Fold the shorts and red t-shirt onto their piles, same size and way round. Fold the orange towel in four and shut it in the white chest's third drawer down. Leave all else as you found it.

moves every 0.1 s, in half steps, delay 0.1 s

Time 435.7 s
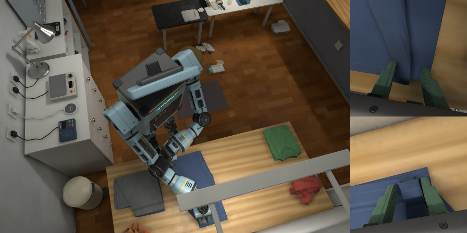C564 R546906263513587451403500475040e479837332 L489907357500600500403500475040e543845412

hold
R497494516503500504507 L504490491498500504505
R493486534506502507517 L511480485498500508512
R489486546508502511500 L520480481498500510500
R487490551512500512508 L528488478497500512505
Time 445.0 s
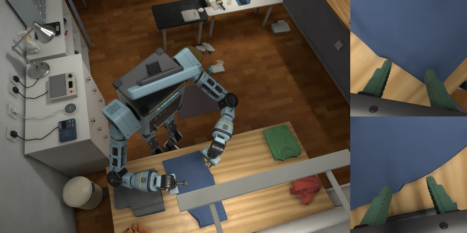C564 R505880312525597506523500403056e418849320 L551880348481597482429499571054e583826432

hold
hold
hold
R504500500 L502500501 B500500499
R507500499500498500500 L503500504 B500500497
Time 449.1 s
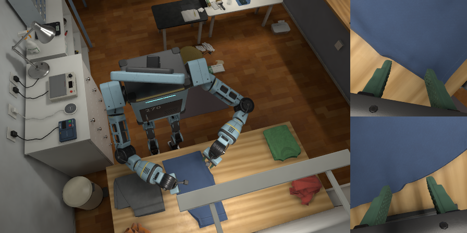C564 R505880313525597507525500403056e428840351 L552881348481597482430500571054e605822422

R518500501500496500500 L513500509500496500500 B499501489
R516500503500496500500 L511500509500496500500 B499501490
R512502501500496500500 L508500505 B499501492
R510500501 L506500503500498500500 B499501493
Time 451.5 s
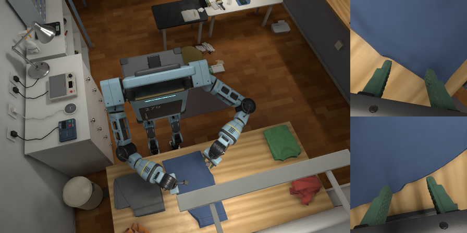C564 R505880312525597507524500403056e430838354 L552881348481597482430500572054e607821420

R503504503 L506504483500508500504
R507510504500500500504 L511510464500514500507
R511518505 L517516451500520500500
R513522505500500500504 L518520447500524500503
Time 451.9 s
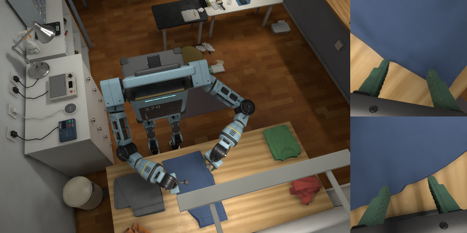C564 R506882313525597507524500403060e431838354 L554882343480597483435500576061e606821418

R513528507 L518526447500526500500
R511534507500498500503 L516532453500528500504
R509540504 L514538460498530500500
R506542501 L510542469499530498500
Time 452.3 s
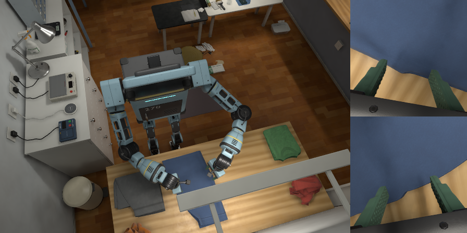C564 R508888314524597507525501403067e433840356 L558888332477596488452499588068e600823410

R504546501 L506546483500526498500
R504548501499498498500 L502548492500522500500
R501552502 L503550497500514500500
R500552500500498500503 L500550498498508500503
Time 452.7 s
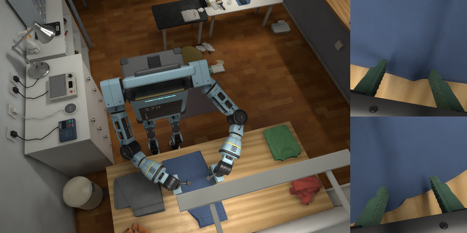C564 R509898315525597507526500403067e435842358 L559898329475597492469500595068e595827405

R500548500 L500550500498506500500
R500540500 L500542502500504500500
R500524500 L501524502
L500508500500500500497
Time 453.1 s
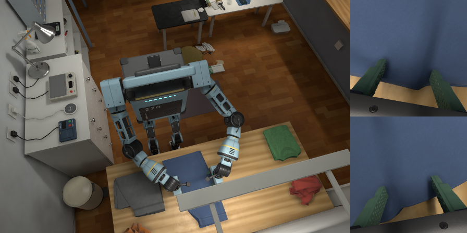C564 R509908315525597507527500404070e437844360 L559908329475597493473500596071e591832404

R500500500
hold
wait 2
L500500500
R500502500 L500504500500500500503
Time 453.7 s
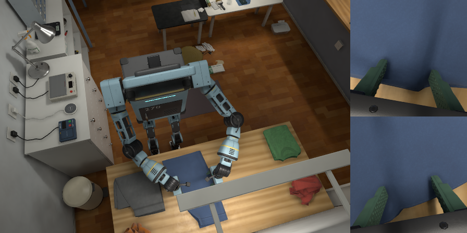C564 R509908315525597507527500404070e438844360 L559908329475597493473500596068e590832404

R502506500 L498506500
R504510501 L496508499
R502508500 L498508500500500500497
R502508500 L498510500
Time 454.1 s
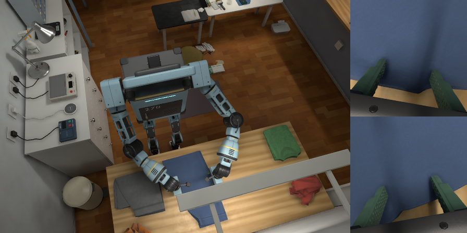C564 R509910315525597507526500404070e438844361 L558909328475597493473500596071e590833404

R502508500 L498510500
R504508501 L498510500
R502508500 L498510500
R502508500
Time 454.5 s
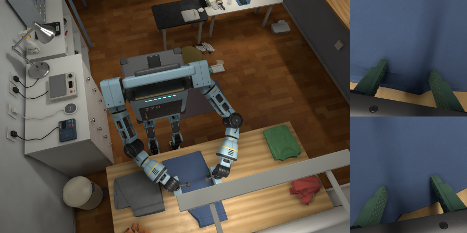C564 R510911315525597507527500404070e440844361 L558911328475597493473500596068e589833403

R502510499 L498508501500502500503
R502510499
R502508500500500500490 L498510501500500500490
hold
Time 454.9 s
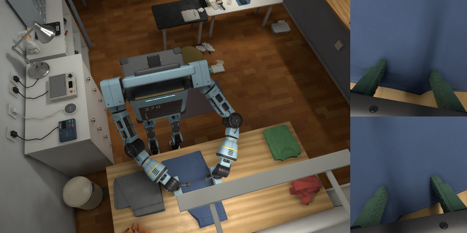C564 R510912315525597507527500404070e441843361 L558911328475597493473500596068e589833403

hold
R500508498500500500497
L500508500500500500497
R500506500 L500508500500500500496
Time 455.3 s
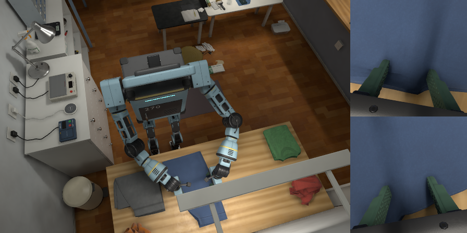C564 R510912315525597507527500404058e441843361 L558911328475597493473500596058e589833403

R500506500500500500490 L500508500500500500490
R500506500500500500490
hold
R499508498
R499508498500500500490 L502506500500500500490
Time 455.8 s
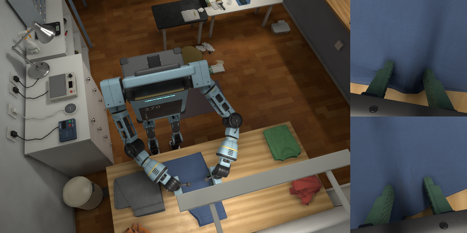C564 R510912315525597507527500404048e440843361 L558911328475596493473500596048e589833403

R500508500500500500490 L502508500500500500490
hold
hold
R500508500500500502490 L500510502500500498490
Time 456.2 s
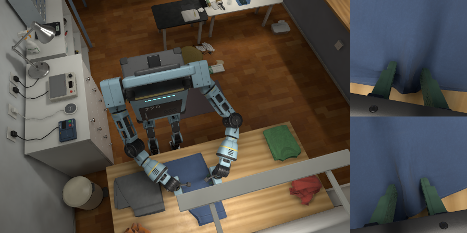C564 R510912315525596507527500404039e441843361 L558911328475596492473500596039e589833403

hold
hold
hold
R498510500500500500490 L502510500502500500490
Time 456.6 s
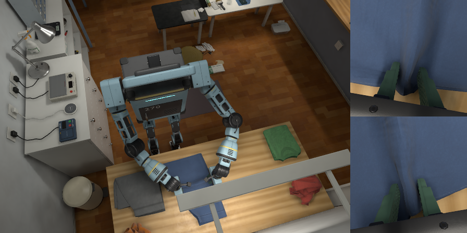C564 R510912315525597507527500404029e441843361 L558911328475597492473501596029e589833403

hold
L501510502
hold
R498508500502502500490 L501510502500500500490
R498510500
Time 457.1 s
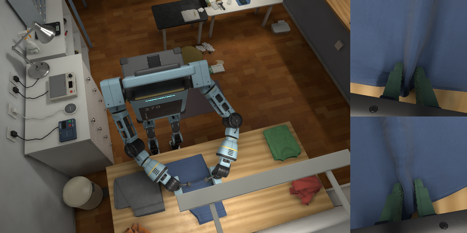C564 R510912315525597506527499404020e441843361 L558911328475597493473500596020e589833403

R498510500500500500493 L501510502500500498494
R498510500500500502493 L501510502502500499494
R496510499500500502494 L502512500502502499495
R498510500501500502494 L502512500500502500495
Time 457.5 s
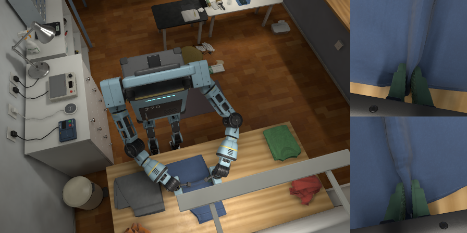C564 R511912315525597507527499404011e441843362 L557910328475597492472500596010e589833403

R498510500502500500495 L504512501500500500495
hold
L503512503
hold
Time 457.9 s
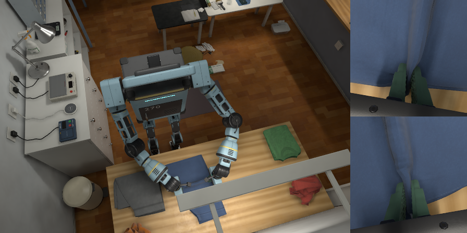C564 R511912315525596507527500404010e441843361 L557910328474596493473500596010e589833403

hold
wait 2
R496498499500502502500 L504502501
R496484499 L506490501
R498472500 L506478501
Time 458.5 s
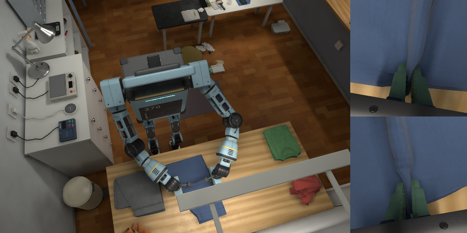C564 R510912315525597507527500404010e441843361 L557910328474596493473500596009e589833403

R498462500 L506468501500500498500
R498458501 L502462500500502498500
R498456501 L500460500
R498454501500502500500 L502458500
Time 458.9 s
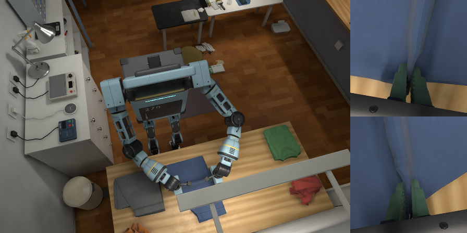C564 R510904315525597506526500404010e437843360 L558903328475597493473500596008e592831404

R498452501 L502454500
R498448501 L500450500
R496446499 L500448502502502500500
R496446499501502502500 L500446502
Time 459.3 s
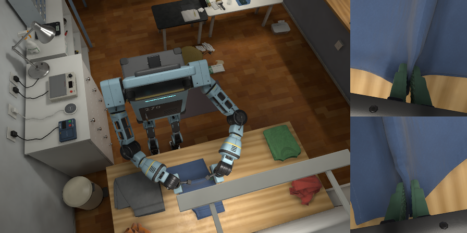C564 R510893315525597506526499403010e435842358 L558893328476597493474501597008e594827405

R496442501 L500444500
R496440501 L498442500e511470497
R496438501 L498440500
R494438500 L496438499
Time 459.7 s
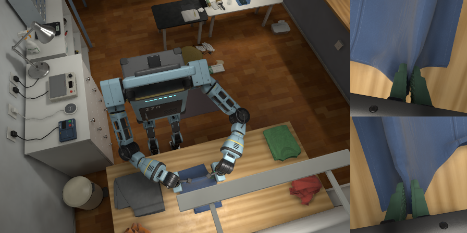C564 R509880315524597506525500403010e433838355 L558881328475597493475500597008e597821404

R494438499 L494438499
R492440498 L492438498
R490442499500500500500 L490440498
R488446499496500499500 L488444497499500498500
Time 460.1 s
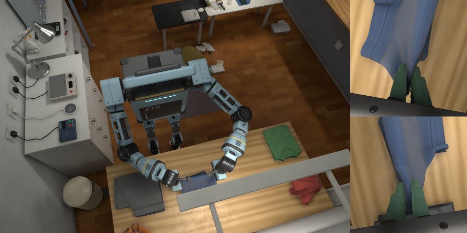C564 R508867315525597506525500403010e433834352 L557867328475597494475500597008e598816403

R488448497494500499500 L486448497494500499500
R483452496490500498500 L483454496490500498500
R477454494488500499500 L479454493486500497500
R471458493486500498500 L471456491486500497500
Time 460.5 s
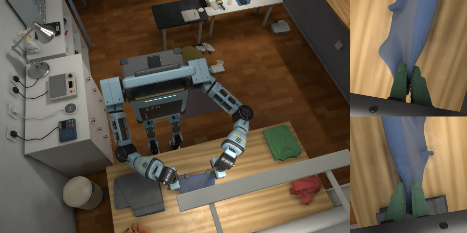C564 R506855314526597502525495403010e430831350 L554856327477597489475504597008e599812402

R468460494486500497500e456486485 L468460490486500497500e500480494
R465464493486500497500e447480482 L465464491486500497500
R463466493488500497500e453484488 L465466493486500497500
R465470493488498497500e460490494 L465470493488502497500
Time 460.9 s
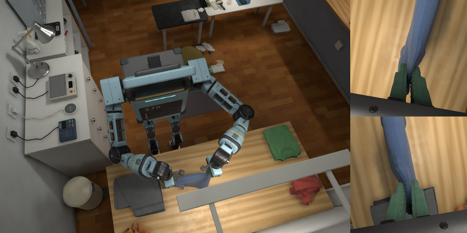C564 R499846312528596491524484404010e422828347 L547847325479596479475515596008e599808401

R467472492488500497500e459486492 L467474492488502497500
R469478492490500498500e457480491 L471478493490500498500
R472482495494500499500e465484493 L475482494492500498500
R483488496496500499500 L484488496
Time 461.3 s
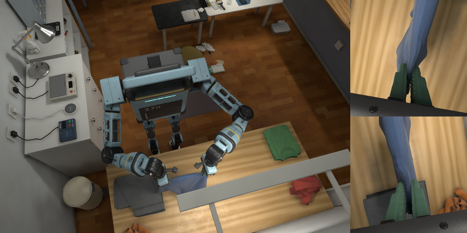C564 R492841311530594484524476406010e412825345 L540841323481594472476523594008e597806398

R494498499
L502500500
hold
hold
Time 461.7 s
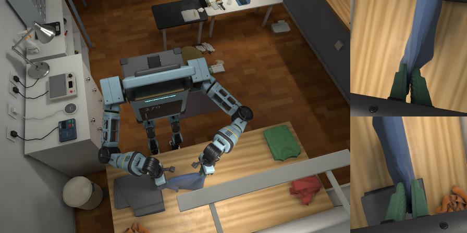C564 R490839310531593482524474406010e410824345 L538840323482594470476525594008e596806397

hold
hold
hold
hold
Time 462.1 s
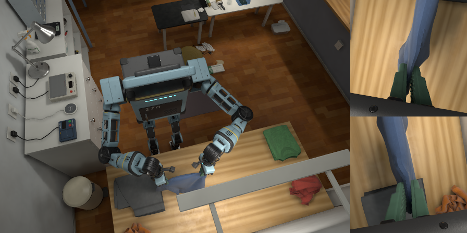C564 R490839310531593482524474406010e410824345 L538840323482594470476525594008e596806397

hold
hold
hold
hold
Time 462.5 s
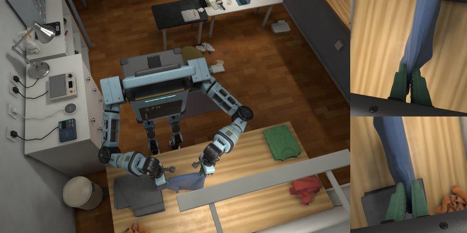C564 R490839310531593482524474406010e410824345 L538840323482594470476525594008e596806397

hold
hold
hold
hold
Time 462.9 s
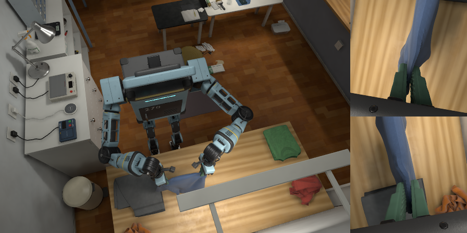C564 R490839310531593482524474406010e410824345 L538840323482594470476525594008e596806397

hold
hold
hold
hold
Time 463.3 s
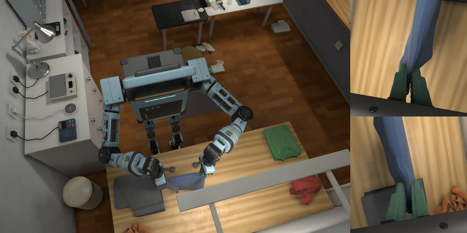C564 R490839310531593482524474406010e410824345 L538840323482594470476525594008e596806397

hold
hold
hold
hold
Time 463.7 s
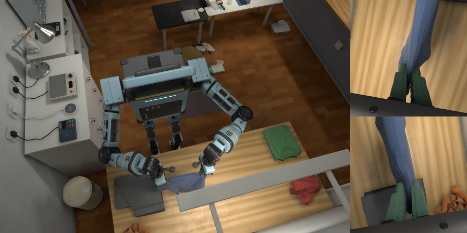C564 R490839310531593482524474406010e410824345 L538840323482594470476525594008e596806397

hold
hold
hold
hold
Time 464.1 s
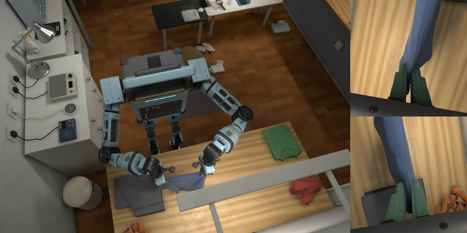C564 R490839310531593482524474406010e410824345 L538840323482594470476525594008e596806397

hold
hold
hold
hold
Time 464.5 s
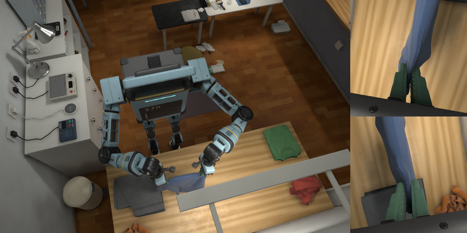C564 R490839310531593482524474406010e410824345 L538840323482594470476525594008e596806397

hold
hold
hold
R487498495 L487498495498500500500
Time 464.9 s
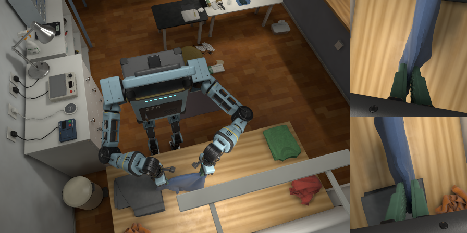C564 R490839310531593482524474406010e410824345 L538840323482594470476525594008e596806397

R472498487498500500500 L474498487496500499500
R461498482496500499500 L464496480
R458498479 L460496479497500497500
R456498477496500501500 L458496477
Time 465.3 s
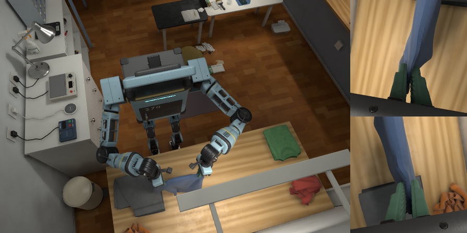C564 R485839308531593481524473407010e406825345 L534840320482593469476526593008e593806394

R457500475 L459498475494500499500
R454498472496500499500 L455498474
R450498471496500499500 L452496471494498499500
R446498470496500499500 L448496468494498499500
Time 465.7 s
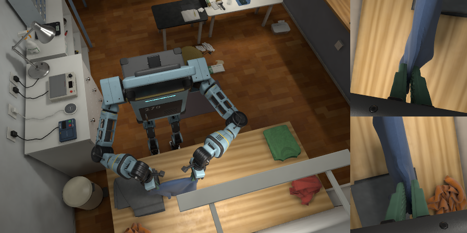C564 R476839303532592479524471408010e399824346 L524839315483593467477529593008e586806388

R446498468496502499500 L449498466494500499500
R447498464496502499500 L449498466494500499500
R447498464496500499500 L449496464494500499500
R445498463494500499500 L449496464494500499500
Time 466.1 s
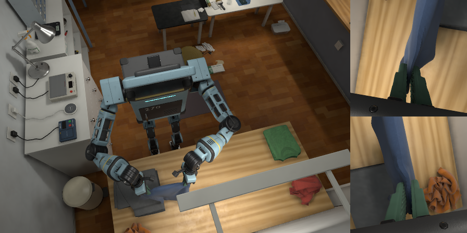C564 R464838296532592476523468408010e391824348 L513839308484592463476532592008e576805381

R446498461494500500500 L448496462494500499500
R448500462496500501500 L448498462494500499500
R448498460494500499500 L450498462494500499500
R450498460 L454498463494500499500e447486482
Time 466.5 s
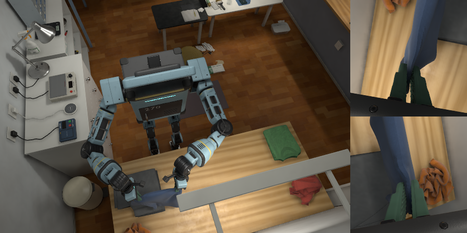C564 R453838288533590473524465410010e384822350 L502838300484590460476535590008e563804376

R452498463496500499500 L454498461494500499500e444484484
R454498463494500500500 L456498462494500499500
R454498463494502500500 L456498464494500499500
R456498464496502499500 L459498465494500499500
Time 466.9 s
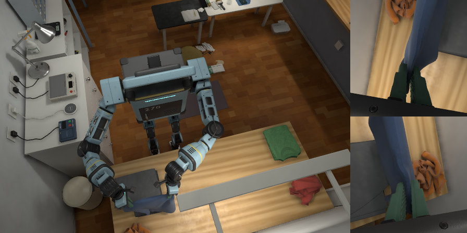C564 R442838279534589470524461411010e380821351 L491838292485589458477539589008e551801372

R457498464496500499500 L461498465492500498500
R463500468494500499500 L465498466492500498500
R467500469492500498500 L467500469492500498500
R469506469492500500500 L471506470490500498500
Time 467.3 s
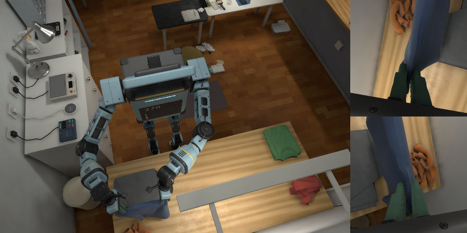C564 R433838272535588467523458412010e378819351 L483838284486588454477542588008e538799370

R472512470490502499500 L474512471488500497500
R478516474490502498500 L480516472490500498500
R481514479490500498500 L483516477490500498500
R486508488 L491508485
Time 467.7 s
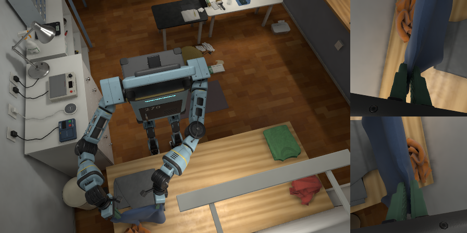C564 R428840266536585462522452415008e377820352 L477841278487585449478548585008e526799371

hold
R500498500
hold
hold
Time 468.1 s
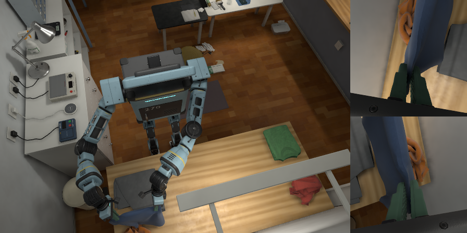C564 R426842264537584460522450416008e377820353 L475842276487583446478550584008e523799371

hold
hold
hold
hold
